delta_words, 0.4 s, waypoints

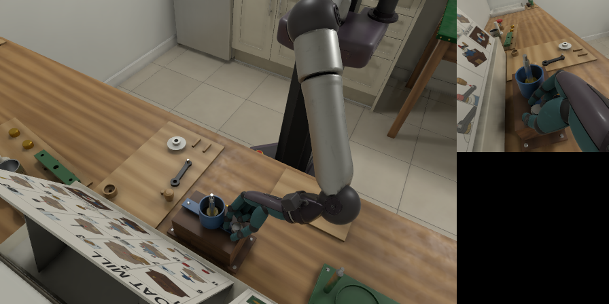R 25 627 339, -61 71 -36, -51 0 86, 8, tips 16 30 125, 16 62 125, 6 44 74, -10 40 66, -22 39 60. Base. Camera 730, 2 74 67, 100 -3 0

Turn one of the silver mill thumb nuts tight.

R right 32 up 1 away 7 tipaway 0 close 1t499501499i499500500m500500500r500500501l500500500 B500500499
